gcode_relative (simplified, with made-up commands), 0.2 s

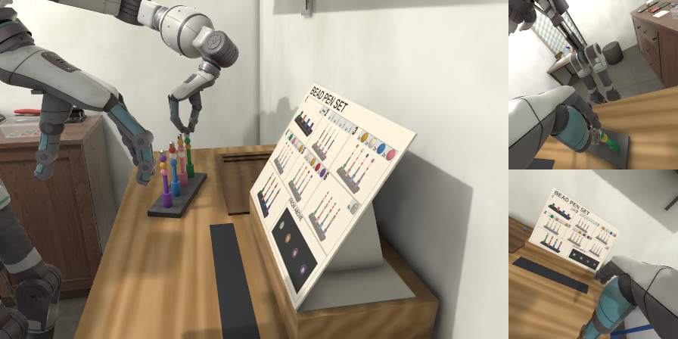R 489 -348 289, 0 0 -100, 100 0 0, 119, tips 21 -14 152, 30 130 154, 6 130 155. L 502 280 177, 1 -2 -100, 82 57 0, 0, tips 23 -47 153, 34 -69 155, 9 -65 154. Base. Camera 720 -845 482, -1 93 -37, 100 1 -1

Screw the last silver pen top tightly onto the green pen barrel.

T2 G91 G1 X0.5 Y-0.4 Z0.0 A0.0 B-0.2 C-21.9 S0.0
